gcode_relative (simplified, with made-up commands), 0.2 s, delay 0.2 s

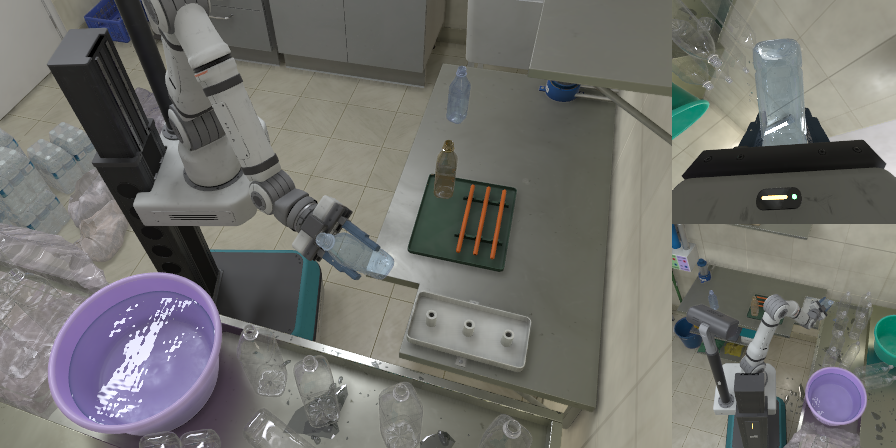R 472 -441 1107, 78 -62 -11, 55 60 58, 50. Camera 526 -988 1892, -10 62 -78, 99 7 -8

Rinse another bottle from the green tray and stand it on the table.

G91 G1 X52.1 Y41.4 Z4.3 A-7.0 B2.4 C8.8 S46.4
